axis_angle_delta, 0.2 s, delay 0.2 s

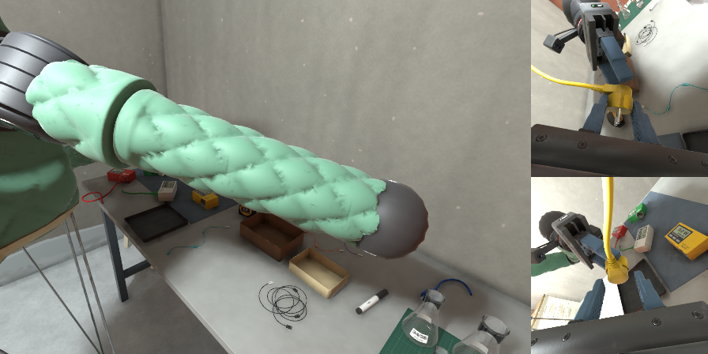R 535 -162 226, 16 91 -38, 72 -37 -58, 46. L 551 -122 228, 10 -89 -45, -47 35 -81, 35. Base. Camera -175 -730 674, 82 36 -44, 43 -90 7

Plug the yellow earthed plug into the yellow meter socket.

right position: 0.2 1.0 -0.4; rotation: -0.53 -0.05 -0.85 0.1
left position: 0.0 0.0 0.0; gripper: 0.0
base: 0.0 0.0 0.0
